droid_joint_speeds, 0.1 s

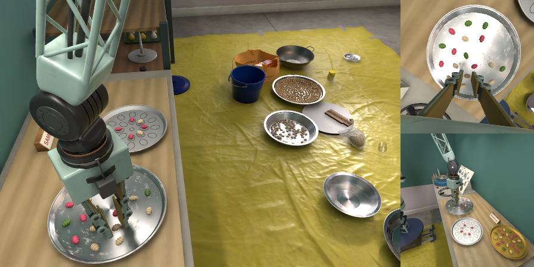R joints -66 49 107 0 24 34, 335 692 41, 0 0 -100, 53 -85 0, 28. Torso joints 147. Camera -53 538 658, 73 -8 -68, -11 -99 0

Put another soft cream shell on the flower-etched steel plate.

[0.00, 0.00, 0.01, 0.00, 0.00, 0.00, 0.89, 0.000]
